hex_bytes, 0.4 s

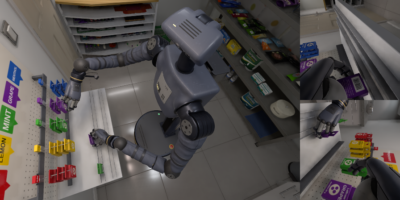R -390 708 346, -69 68 -26, 36 2 -93, 75, tips 15 1 125, 24 91 125, 6 92 125, -10 41 64, -21 39 58. L -276 904 181, -79 53 -31, 36 0 -93, 47, tips 15 -14 124, 23 -77 125, 6 -77 125, -10 -40 63, -21 -39 57. Base. Camera 948, 8 88 47, 100 -9 0

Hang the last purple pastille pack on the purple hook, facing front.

8E78916BE65270C56C3768008008008008008008008008008027F18167FC7FE80F5EA6D84EC849877A9FA908008008008008008008008008008018017CA8067F87E1800800800
